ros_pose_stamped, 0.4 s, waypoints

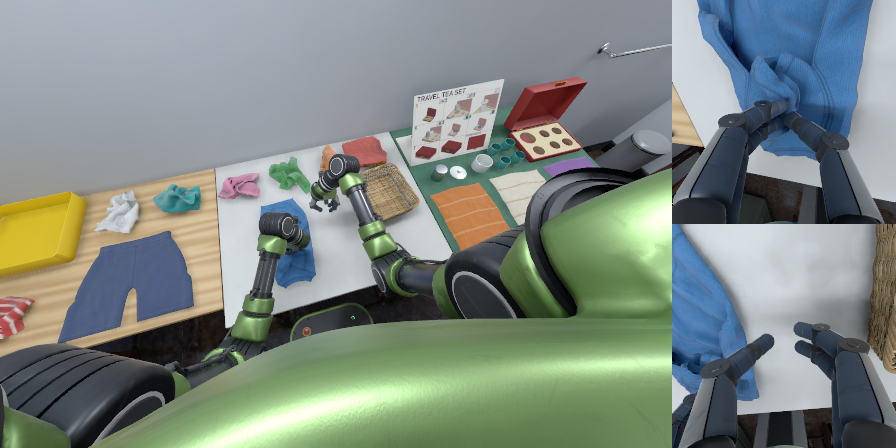R 534 -97 880, 0 -1 -100, -4 -100 1, 21, tips 0 -20 146, 12 19 146, -12 19 147. L 413 67 848, 12 29 -95, -23 -92 -31, 0, tips 0 5 146, 12 -4 146, -12 -7 148. Base. Camera 93 -17 1658, 42 -12 -90, -27 -96 0
right_pose: {position: {x: 0.5341, y: -0.0971, z: 0.8801}, orientation: {x: 1.000, y: -0.019, z: 0.000, w: 0.003}}
right_gripper: {position: 0.0214}
right_thumb: {thumb_x: 0.0000, thumb_y: -0.0196, thumb_z: 0.1456}
right_index: {index_x: 0.0115, index_y: 0.0190, index_z: 0.1464}
right_middle: {middle_x: -0.0115, middle_y: 0.0190, middle_z: 0.1467}
left_pose: {position: {x: 0.4126, y: 0.0669, z: 0.8483}, orientation: {x: -0.979, y: 0.125, z: -0.041, w: 0.154}}
left_gripper: {position: 0.0000}
left_thumb: {thumb_x: 0.0000, thumb_y: 0.0045, thumb_z: 0.1462}
left_index: {index_x: 0.0115, index_y: -0.0040, index_z: 0.1463}
left_middle: {middle_x: -0.0115, middle_y: -0.0070, middle_z: 0.1476}
base: {forward: 0.0000, left: 0.0000, turn_left: 0.000}

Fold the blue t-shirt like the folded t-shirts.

right_pose: {position: {x: 0.5342, y: -0.0968, z: 0.8801}, orientation: {x: 1.000, y: -0.019, z: -0.001, w: 0.003}}
right_gripper: {position: 0.0210}
right_thumb: {thumb_x: 0.0000, thumb_y: -0.0198, thumb_z: 0.1457}
right_index: {index_x: 0.0115, index_y: 0.0191, index_z: 0.1470}
right_middle: {middle_x: -0.0115, middle_y: 0.0186, middle_z: 0.1470}
left_pose: {position: {x: 0.4126, y: 0.0426, z: 0.8149}, orientation: {x: -0.967, y: 0.171, z: -0.039, w: 0.187}}
left_thumb: {thumb_x: 0.0000, thumb_y: -0.0260, thumb_z: 0.1260}
left_index: {index_x: 0.0115, index_y: 0.0171, index_z: 0.1340}
left_middle: {middle_x: -0.0115, middle_y: 0.0190, middle_z: 0.1338}
base: {forward: -0.0001, left: 0.0003, turn_left: 0.000}
